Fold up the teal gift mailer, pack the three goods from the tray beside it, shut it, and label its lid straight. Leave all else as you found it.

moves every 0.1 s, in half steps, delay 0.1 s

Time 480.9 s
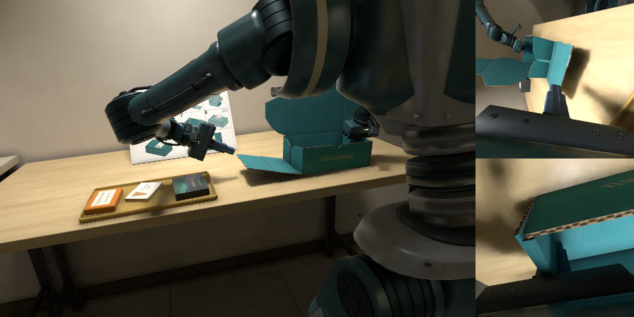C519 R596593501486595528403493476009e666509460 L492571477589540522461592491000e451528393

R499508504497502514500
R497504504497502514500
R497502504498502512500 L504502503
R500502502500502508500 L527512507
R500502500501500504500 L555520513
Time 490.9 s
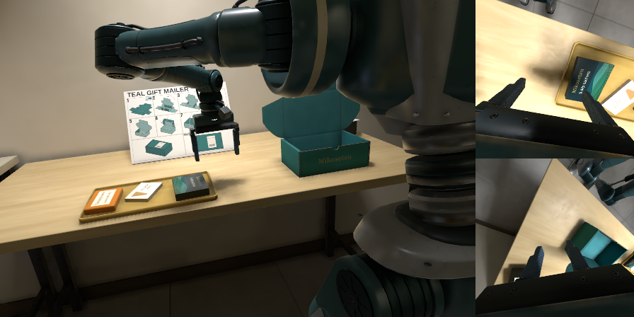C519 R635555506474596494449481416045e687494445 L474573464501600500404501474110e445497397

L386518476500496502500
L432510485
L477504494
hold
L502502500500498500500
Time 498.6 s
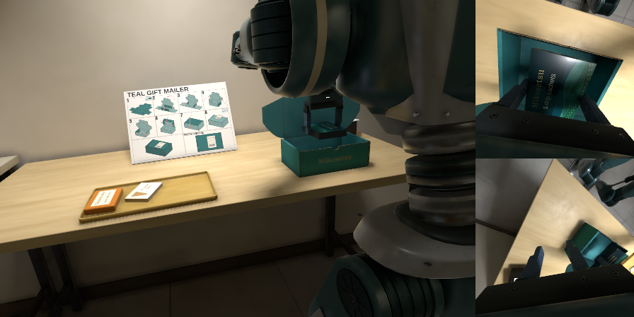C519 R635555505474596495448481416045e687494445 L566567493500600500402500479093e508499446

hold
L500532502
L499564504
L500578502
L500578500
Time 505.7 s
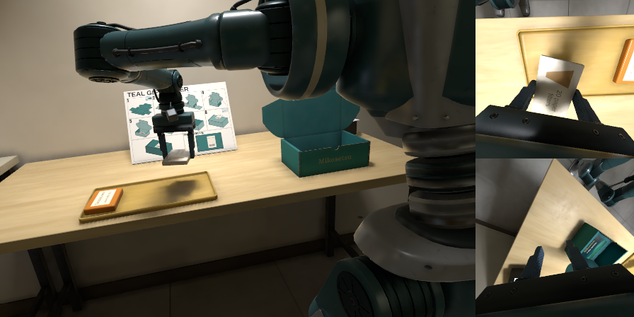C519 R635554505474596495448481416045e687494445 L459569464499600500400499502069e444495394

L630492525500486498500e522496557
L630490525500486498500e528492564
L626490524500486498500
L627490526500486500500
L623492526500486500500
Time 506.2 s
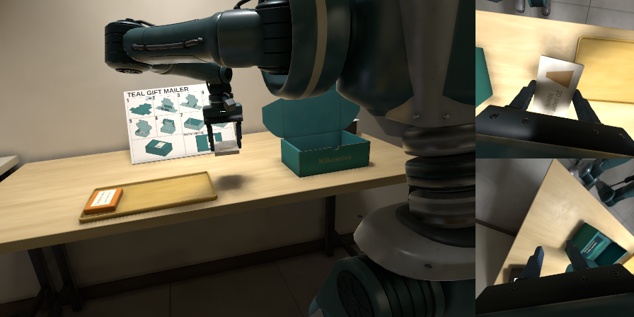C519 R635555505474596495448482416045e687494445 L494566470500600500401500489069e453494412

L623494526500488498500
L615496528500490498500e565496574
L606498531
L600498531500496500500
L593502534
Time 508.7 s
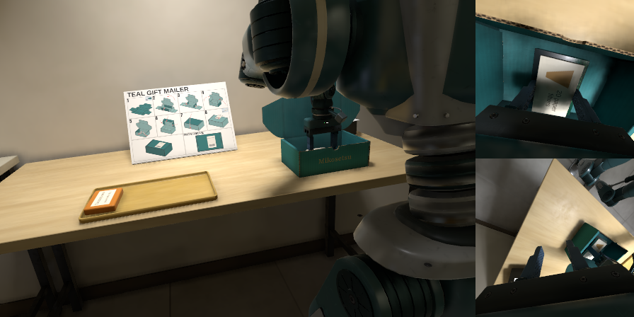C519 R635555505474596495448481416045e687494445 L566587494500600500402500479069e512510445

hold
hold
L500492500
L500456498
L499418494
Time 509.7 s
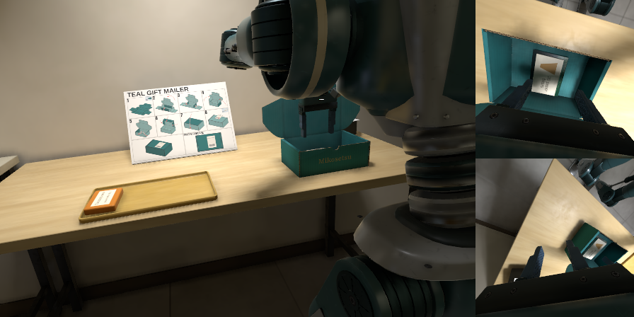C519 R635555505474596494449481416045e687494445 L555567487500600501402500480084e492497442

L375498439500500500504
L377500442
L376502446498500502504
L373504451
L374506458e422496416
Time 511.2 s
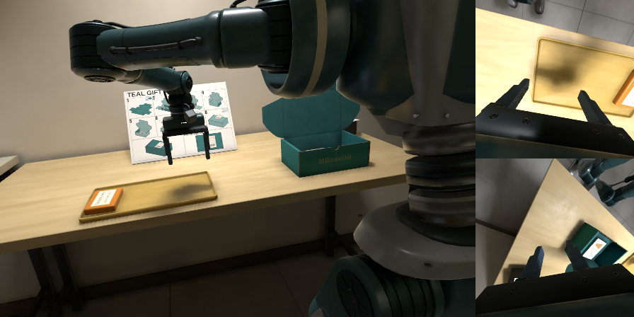C519 R635555505474596495448481416045e687494445 L454571457501600500402501481096e441497384

L375510470
L375510472e497500485
L377510472e498496498
L375510472500502502500
L375510472
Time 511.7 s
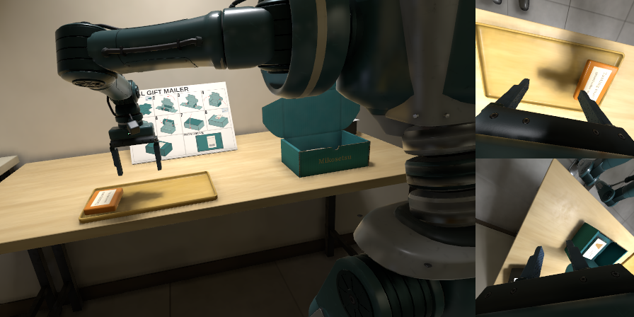C519 R635555505474596495448481416045e687494445 L420574449501600500402501482096e441497381

L387510474500502502500
L428506482
hold
hold
hold
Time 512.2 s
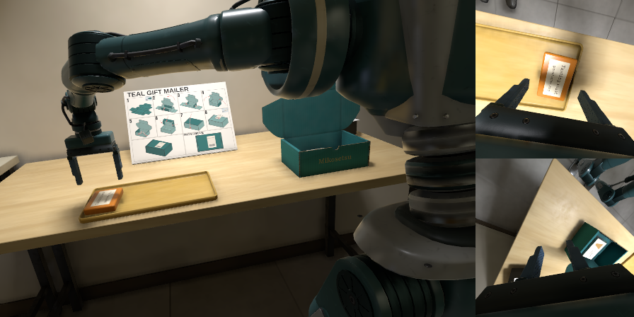C519 R635555505474596495448482416045e687494445 L401575445501600500401501484096e442500385

L515526505
L531552508
L535558507
L526548505
L516532503
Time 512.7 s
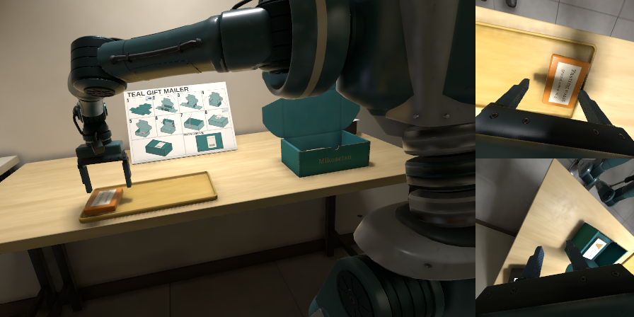C519 R635555505474596495448481416045e687494445 L406585446500600500401500483096e442503386

L512518502
L514508503
L518506503
L516504501
L518504501
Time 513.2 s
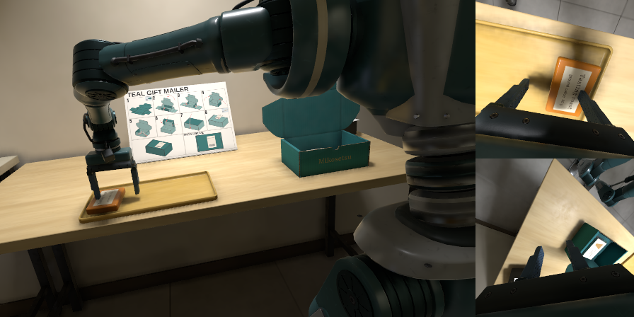C519 R635555505474596495449481416045e687494445 L410588447499600500401499483096e442503385

L514504501
L508500502
L498492500
L486482497
L469484494e500494508
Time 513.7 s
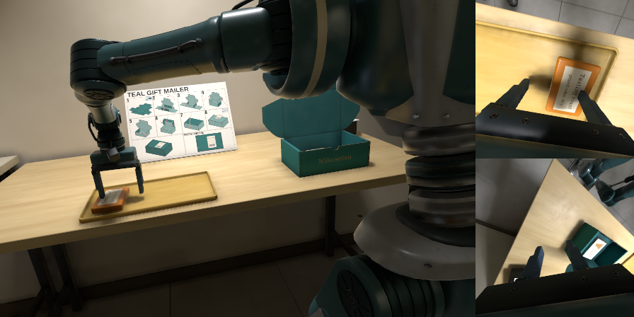C519 R635555505474596494448481416045e687494445 L412587447500600500401500483096e442503385

L459492492e503498515
L471498494
hold
hold
hold
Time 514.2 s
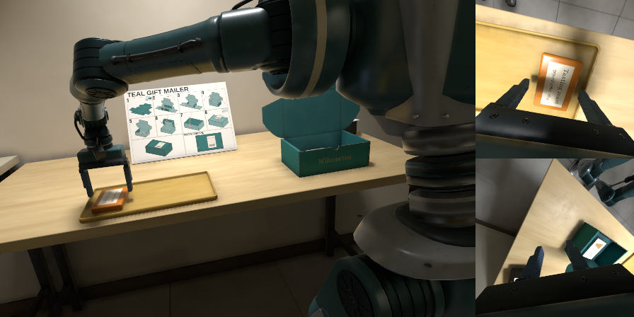C519 R635555505474596495448482416045e687494445 L405586446500600500401500483096e442502387

L500512502
L500522502500500500496
L500530500
L500530500
L500522500
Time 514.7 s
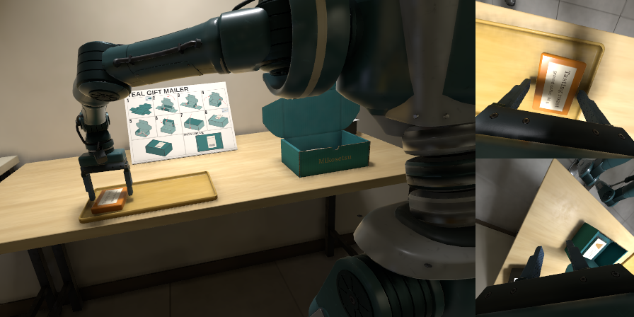C519 R635555505474596495448481416045e687494445 L405591446500600500401500483092e443505389

L500510500500500500479
hold
hold
hold
L500494500
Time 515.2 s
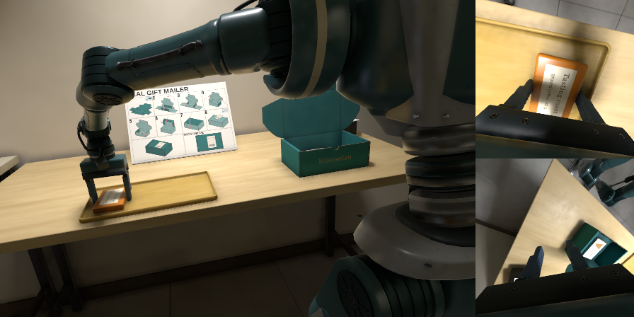C519 R635555505474596495448481416045e687494445 L405593446500600500401500483080e443506390

L500462500
L500428500
L504414501
L515418505
L544438513
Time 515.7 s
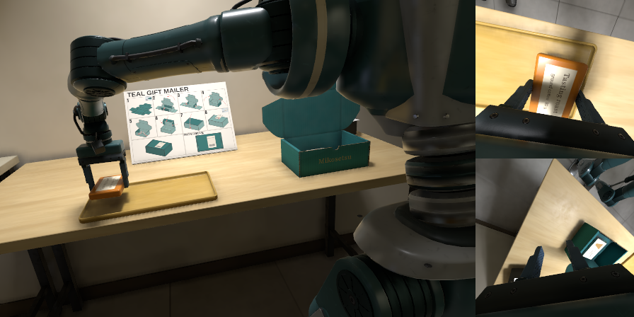C519 R635555505474596495448481416045e687494445 L406578446500600500401500483079e441499383

L574458518e495478475
L603476524500498500500e496482481
L625488528500498498500e500490492
L633494530e501496506
L634492532500498498500e503498519
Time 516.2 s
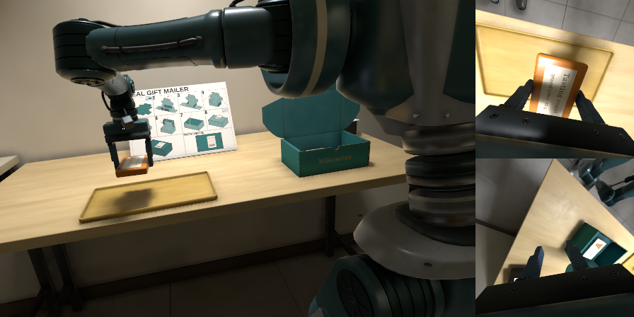C519 R635555505474596494448481416045e687494445 L431569452500600500402500483079e441496380

L634492532e505498529
L632494531e510494545
L632494531e512490555
L630494531500498498500
L632492531
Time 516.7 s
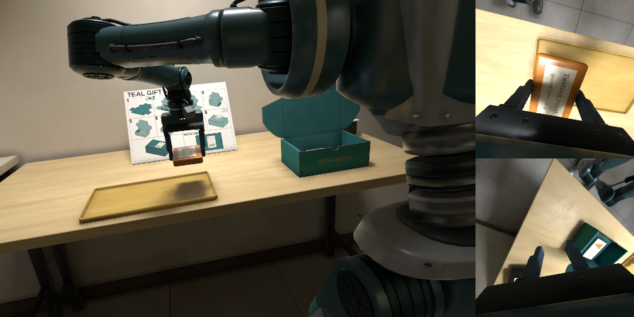C519 R635555505474596495448481416045e687494445 L467567459499600500402499482079e444494392

L633492530
L631494529e539492585
L630494531500498498500
L626492532
L626494532
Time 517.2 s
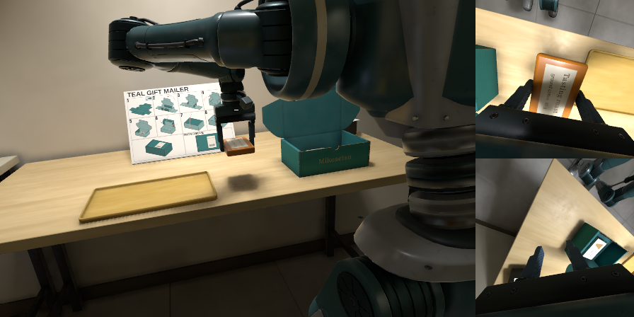C519 R635555505474596495448481416045e687495445 L503566467500600500402500480079e455493415

L618496535
L609498537e575498575
L598500539
L594502542500500500500
L589504544
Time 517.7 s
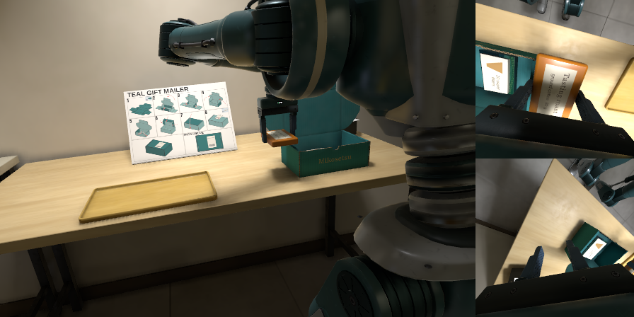C519 R635555505474596495448482416045e687494445 L533565477500600500402500480079e476495435

L587504545
L587504543e588506541
L589502544
L589502546
L582504540
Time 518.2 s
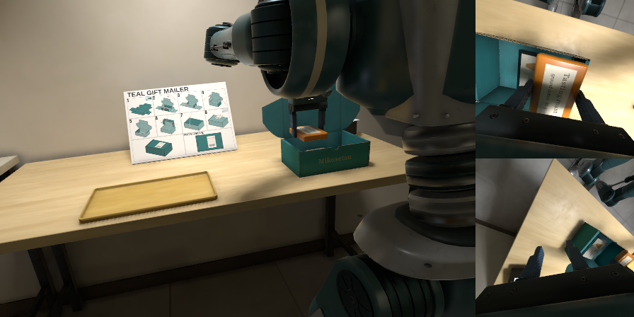C519 R635555505474596495448482416045e687494445 L557566489500600499402500480079e501498445

L550502526
L515500509
hold
hold
L499530504
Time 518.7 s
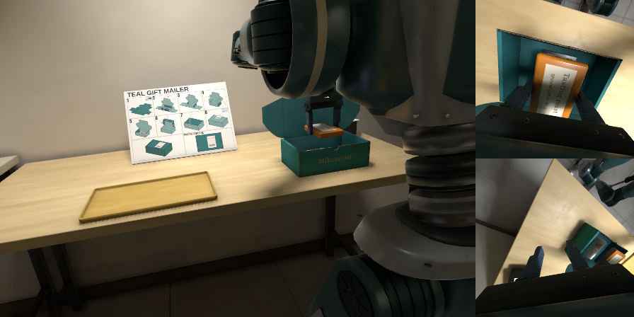C519 R634555505474596495449482416045e687494445 L566567493500600500402500480079e508499446

L499560506
L500572502e515536499
L500564502e515530499
L498548500
L500528500500500500512
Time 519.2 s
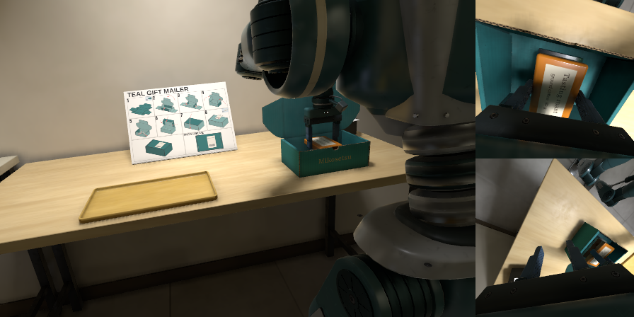C519 R635555505474596495448482416045e687494445 L566582494500600500402500480079e511508446

L500512500
hold
hold
L500498500500500500503
L500494500
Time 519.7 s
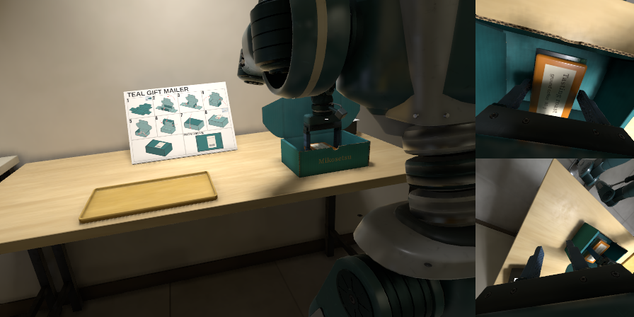C519 R635555505474596495448481416045e687494445 L566584494500600500402500480095e512509446

L500482498
L501448496
L497416493500500498500
L472410487503506494500e442446497
L445426479506516491494e411452485
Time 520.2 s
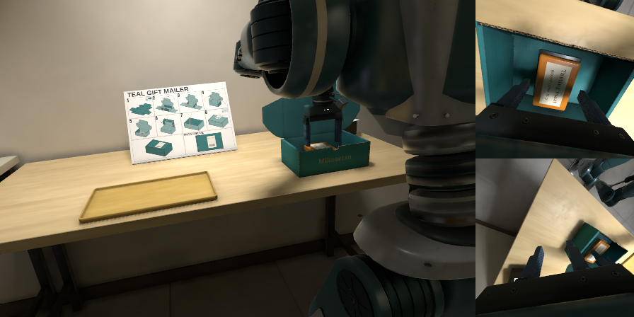C519 R635555505474596494449481416045e687494445 L565571492501600501402501481094e504500446

L419442474507524487500e384466468
L402448471507528483484e373478451
L396454468508528481500e374488437
L392454467508530481475e382490426
L396454468509530483500
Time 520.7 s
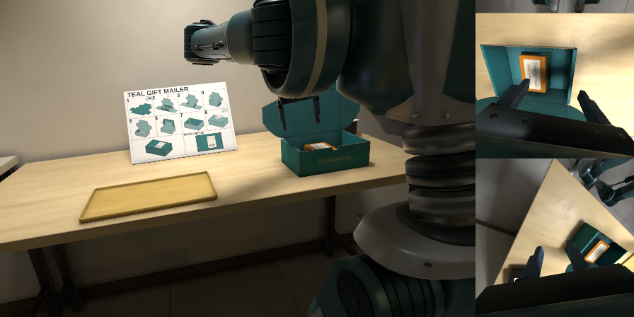C519 R635555505474596494449481416045e687494445 L541556485516599506401516504094e472494432

L394454468509530483461
L394454468508530481500
L402458469507528483500
L441474480504518491500
L479492494
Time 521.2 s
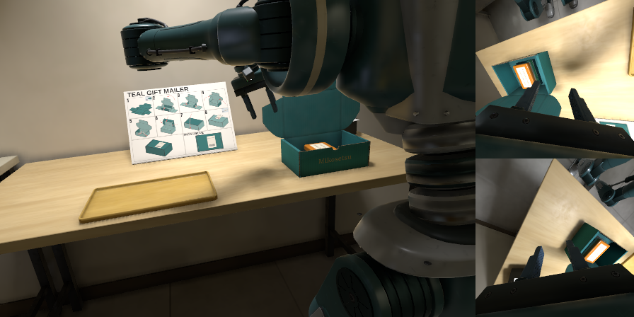C519 R634555505474596494449481416045e687494445 L514543477533594508410529531050e452494411

hold
hold
hold
hold
B499498500
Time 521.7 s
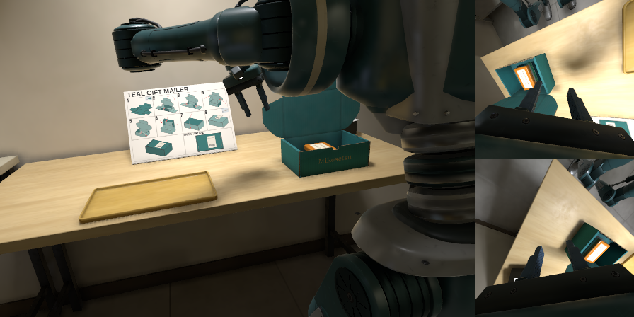C519 R635555505474596495448481416045e687494445 L513543477534594507410530532050e452494411

B499493500
B499486500
B500479500
B499474500
B499469500
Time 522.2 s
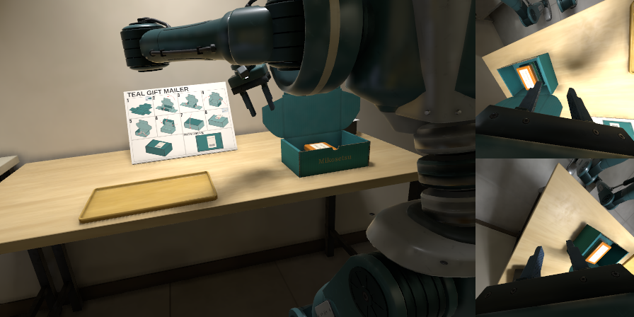C519 R641555506474596495448482416045e695494446 L520543478534594507410530532050e461494412

B499467500
B499467500
B498469500
B498472500
B499475500
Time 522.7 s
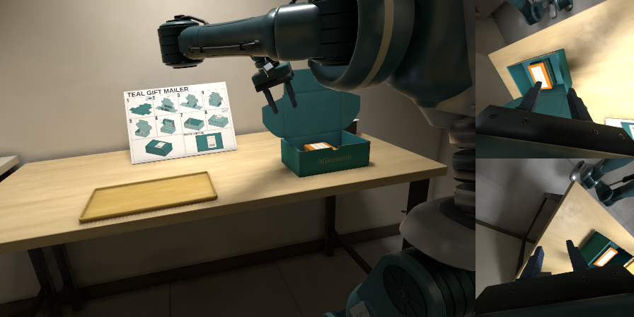C519 R659555509474596494449481416045e712494449 L537543481533594507410530532050e478494415

L500500500 B500481500
B500488500
hold
hold
hold
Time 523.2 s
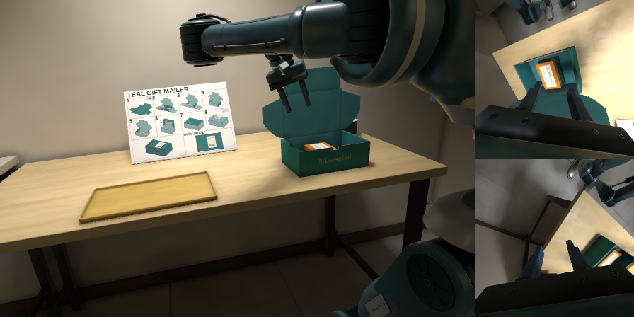C519 R666555510474596494449481416045e718494450 L545543482533594507410530532050e483494416

hold
hold
R475486501479522502500 L457500492511520498500
R449472500457544502500 L413500485519542496500
R435466502449552502500 L397502486523550496500
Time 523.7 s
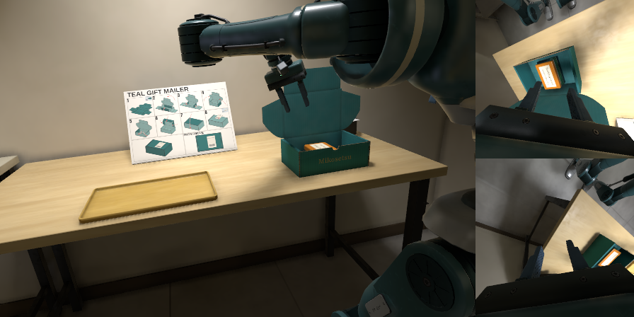C519 R662553511472595488440473425045e713493455 L538543481535593508414528543050e479496410

R436466502449552502500 L405500494523552496500
R440466503449552502500 L422496512526552493500
R438464504451550503500 L437494531528550491500
R436464506451550503500e450498529 L455490553531548490500e510502524
R436464506449552502500 L470486570533548488497e522508547
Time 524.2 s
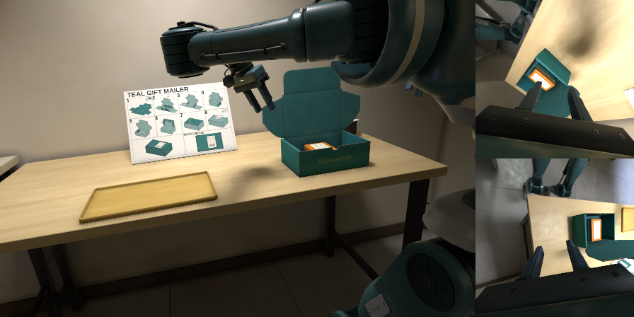C519 R645543512457582462417448481045e698493466 L517542484546588511446518582050e478499406

R437464508449552502500 L480482582535548486500e534514568
R439466509449552502500 L487486581531544486497e545514574
R437464510449552502500 L494492552520528492500e533504551
R437464512451552503500e487530506 L501498518509510498500e513500519
R437462512451552503500e496542499
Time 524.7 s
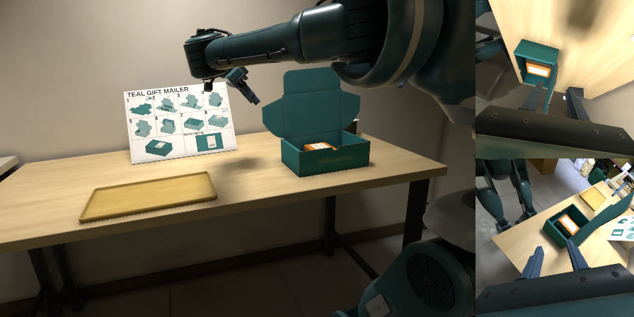C519 R628534515434560455425452546045e690497470 L513539501560579512479501598045e486501419

R439464513449552502500e503540494
R440464515449552502500e505540497
R440462515448552504500e509540494
R442464517449552502500e512532490
R444466518453548503500e512522490
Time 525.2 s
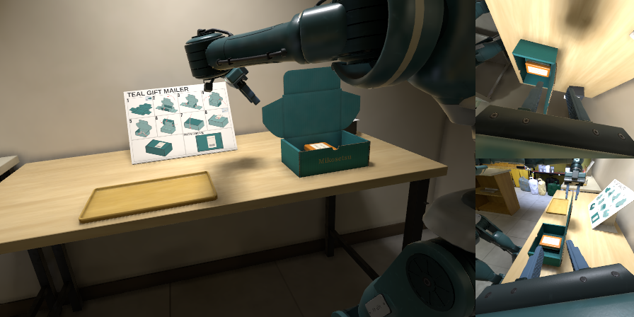C519 R611524519413540470461484591045e691507468 L513538501560579513479500598045e485501419

R468480510471530503500e509514494
R489494504
hold
hold
R473510493500500500500 L517524505
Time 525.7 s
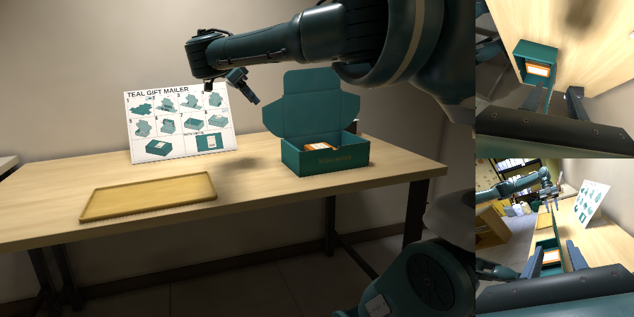C519 R605520521408534480479500598045e692508467 L513538501560579513479500598045e485501419

R446520486500500500495 L535546509500500500495
R434526483 L541556510
R440524484500502500490 L539554508500502500494
R454518487 L533542506e509512508
R467514492500500500487 L524528505500500500487
